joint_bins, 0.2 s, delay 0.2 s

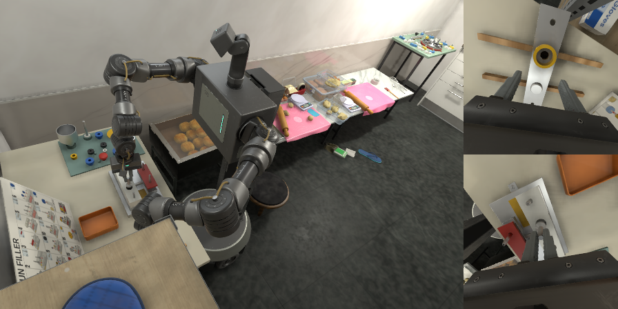R joints 105 -3 -113 88 -67 16 100, 509 4 144, 0 0 -100, 99 -17 0, 11. L joints 99 37 -122 96 -63 5 -107, 534 313 67, 0 0 -100, 97 24 0, 72. Torso joints 735. Base. Camera 684 779 1118, -48 -52 -71, -83 53 17

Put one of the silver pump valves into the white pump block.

126 128 127 127 129 127 127 0 128 128 128 128 128 128 128 166 128 128 128 128
